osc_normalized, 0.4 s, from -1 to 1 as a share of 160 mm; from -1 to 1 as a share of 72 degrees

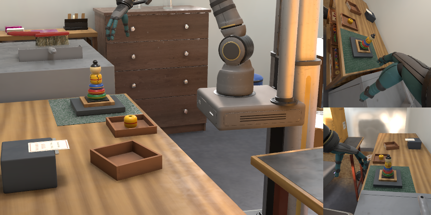R 453 -167 206, 0 0 -100, 71 71 0, 81, tips 13 -10 103, 20 89 104, 5 90 105. Base. Camera 628 1658 449, -17 -95 -27, -98 18 0

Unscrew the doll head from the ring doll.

[0.008, 0.009, -0.002, -0.001, 0.001, 0.000, -1.00, 0.000, 0.000, 0.000, 0.000, 0.000, 0.000, 0.000, 0.000, 0.000, 0.258, 0.572, 0.050]
